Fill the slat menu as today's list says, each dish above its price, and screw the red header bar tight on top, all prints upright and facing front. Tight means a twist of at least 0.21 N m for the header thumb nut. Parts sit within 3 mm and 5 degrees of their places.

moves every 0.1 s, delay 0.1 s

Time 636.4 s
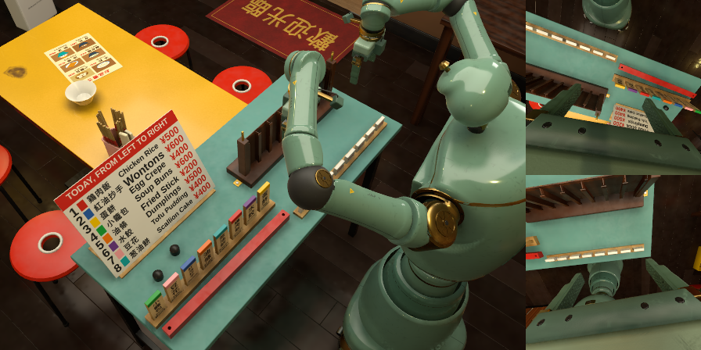C554 R579752531500600500555500584110e644712561 L528743459501600500446500416110e528700388

hold
B501501498
B504505494
R500500500 L500500500 B508510490
B512514485
B515518480
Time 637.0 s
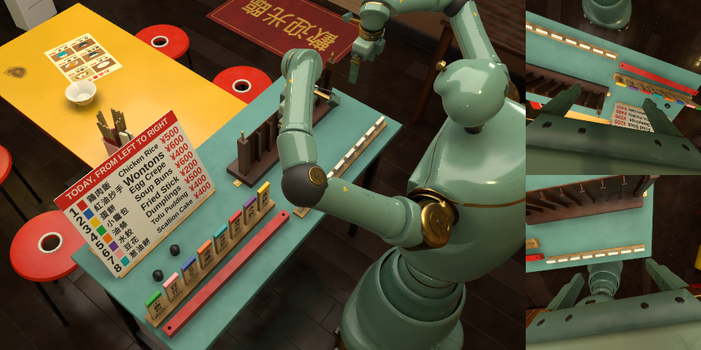C554 R577752532500600500557500582110e643712559 L525743461501600500443500418110e522700390

B518521475
B521523472
B523526470
B523527469
B524527469
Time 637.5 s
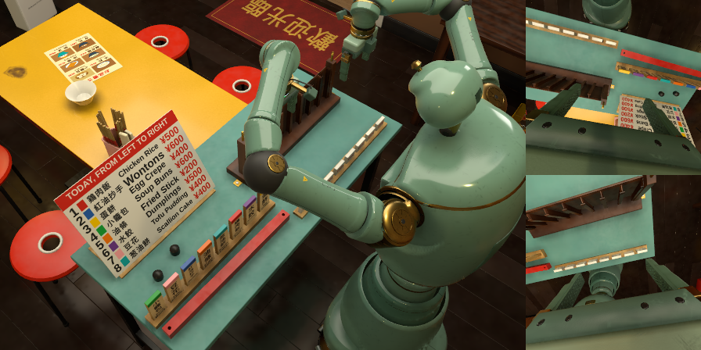C554 R572752534500600500566500575110e640712554 L511743470501600500435500424110e501700399

R501499499 L501499499 B523526470
B522525471
B520523473
B517520477
B514516482
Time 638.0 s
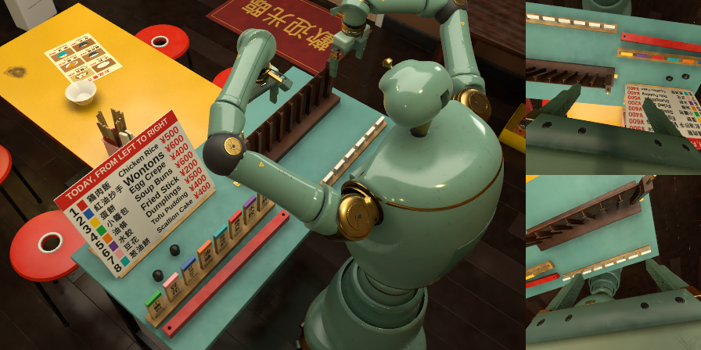C554 R566752537500600500573500568110e636712550 L499743479501600500427500432110e482700410

B511512486
B506508491
hold
hold
hold
